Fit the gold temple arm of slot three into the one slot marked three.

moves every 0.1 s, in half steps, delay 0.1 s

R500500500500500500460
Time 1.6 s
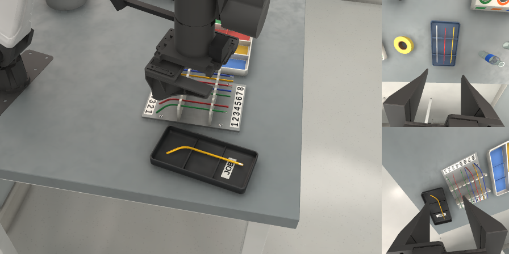C549 R494625388499600501537500593075 L548623526499600500537501593075

R512504493494500500460
R531512486481498501460
R548518474471498503474
R555522471465496503500
R556524469462498507500
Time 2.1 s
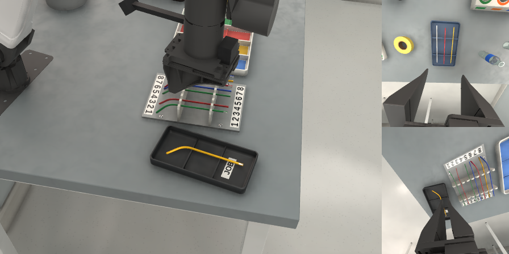C549 R499627385497599488536512593011 L548623526499600500537501593075

R555522470460498507500
R556522467460496507500
R554522468462496507500
R551526467462496509500
R546528469462498513500
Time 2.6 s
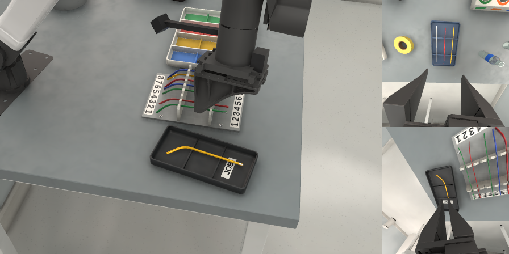C549 R509631379493593463532537587011 L548623526499600500537501593075

R533538474467498515500
R520550479473500517500
R507554486483502516500
R503552492490504513500
R501538497495502509500
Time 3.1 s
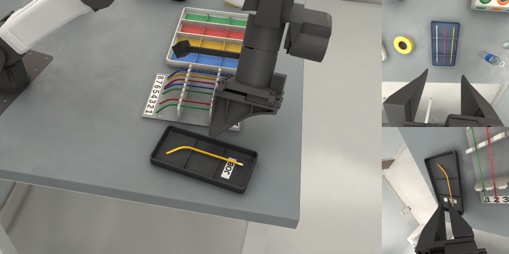C549 R514639374484582446528556578011 L548623526499600500537501593075

R502524499
R503512501
hold
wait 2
R499510498496502500500
R496514495492502497500
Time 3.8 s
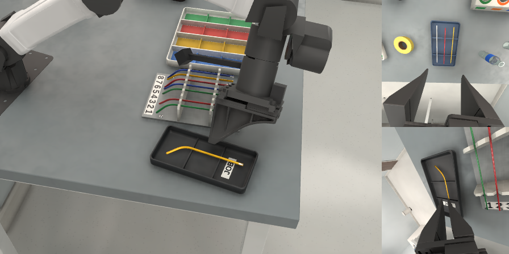C549 R514642373482581445527558577011 L548623526499600500537501593075

R491518488
R489516483496500500500
R494506485
R498496484
hold
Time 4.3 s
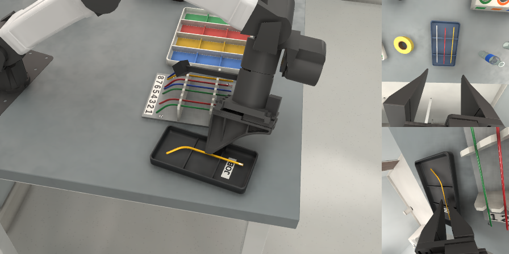C549 R512648372481580443527560576011 L548623526499600500537501593075

hold
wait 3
R499488492
R499490492
hold
hold
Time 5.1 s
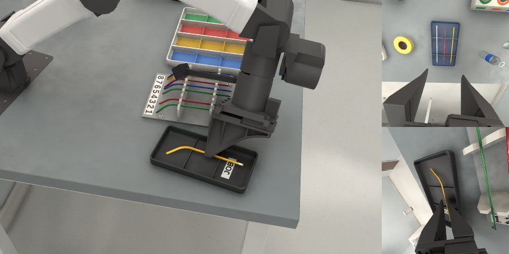C549 R512648371481580443527560576011 L548623526499600500537501593075

R500488494499500496489
hold
hold
R503496497
hold
hold
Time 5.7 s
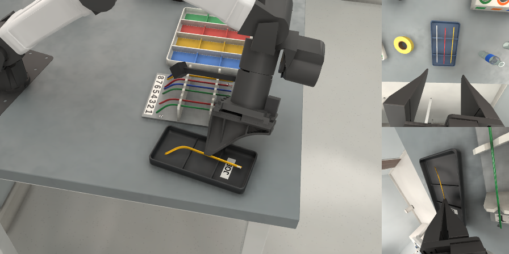C549 R511646370481579441525561575000 L548623526499600500537501593075

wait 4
R501472508512498491500
R498442516523494489500
R491430527533492487500
R486432540538490487500
R488450556539488484500
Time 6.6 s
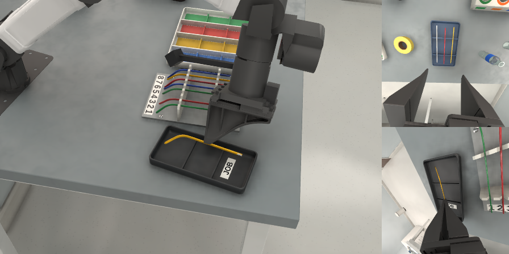C549 R511639374488588454525547584000 L548623526499600500537501593075

R490468571539484484500
R486482579539486484500
R486490583537486485500
R487492587538486487500
R487494585537486485500
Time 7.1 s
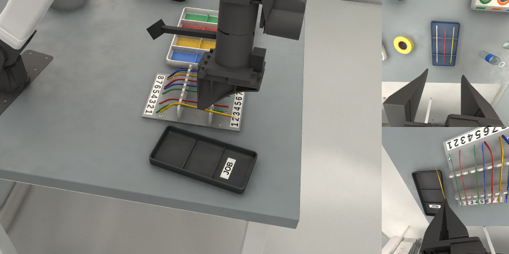C549 R508636389500598480520520596000 L548623526499600500537501593075

R489498575532490487500
R490502562523494489500
R496506543514498492500
R499506524
R500502511503500497500
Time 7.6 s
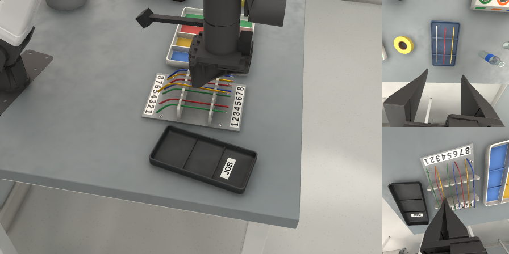C549 R507637401506600496517503599000 L548623526499600500537501593075

R500496506
hold
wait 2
R502512506502496499500
R502530506501492502500
R501534504
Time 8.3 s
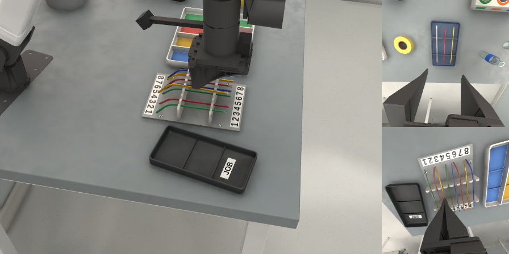C549 R507639401507600497515502599000 L548623526499600500537501593075

R501534504
R500534504
R498534505
R495532504
R496526506
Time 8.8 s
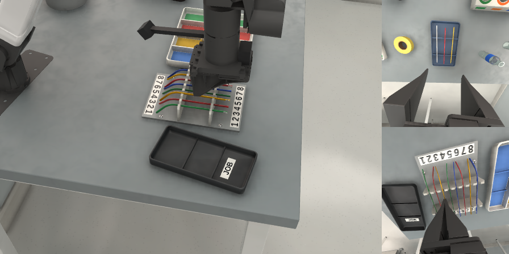C549 R507643401507600496514503599000 L548623526499600500537501593075

R498522505
hold
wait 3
R498522505503498503511
hold
R496520506
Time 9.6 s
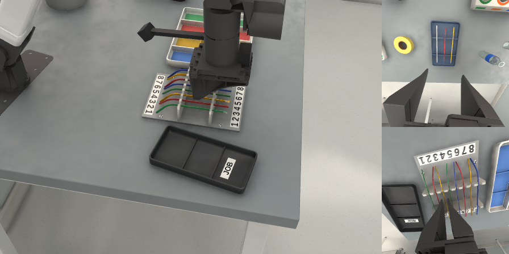C549 R507644401507600497514502599011 L548623526499600500537501593075

hold
R500494504500498500500
R505456502500498494500
R507420501499498492500
R509390501
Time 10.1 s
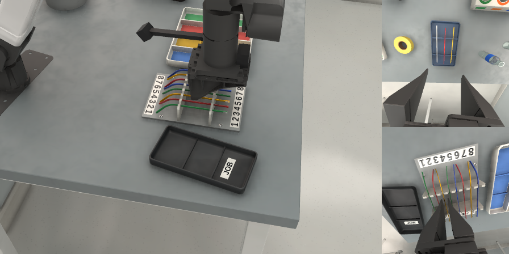C549 R506641401506600497514502599011 L548623526499600500537501593075

R507388501499500492540
R503408503500500496540
R500430504500498500540
R500444504500498500537
R501462504
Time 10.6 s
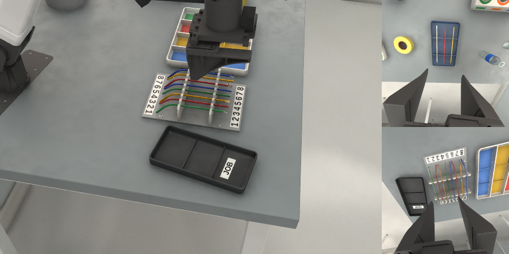C549 R507624401508600497514502599075 L548623526499600500537501593075

hold
hold
hold
hold
hold
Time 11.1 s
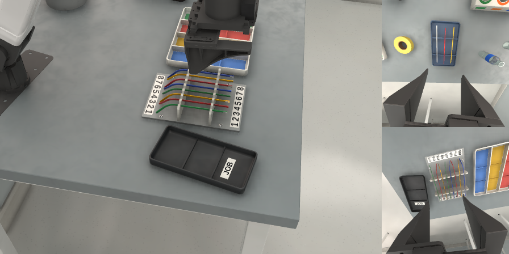C549 R507621401508600497514502599075 L548623526499600500537501593075

hold
hold
hold
hold
hold
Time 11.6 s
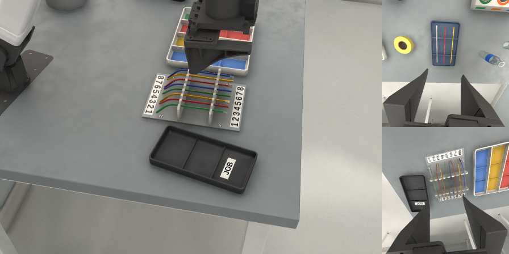C549 R507621401508600497514502599075 L548623526499600500537501593075

done
